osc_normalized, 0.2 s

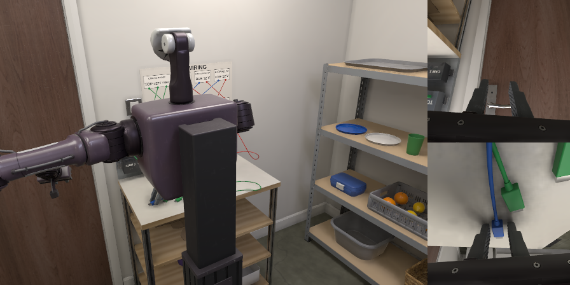R 442 3 16, -14 51 -85, -97 -26 1, 26. L 484 368 210, 74 -18 -65, 23 97 -1, 31. Base. Camera -783 367 792, 81 -46 -36, -50 -87 -2

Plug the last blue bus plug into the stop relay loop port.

[0.004, 0.004, -0.003, -0.003, -0.010, 0.001, 1.00, 0.000, 0.000, 0.000, 0.000, 0.000, 0.000, 0.44, 0.000, 0.000, 0.000]
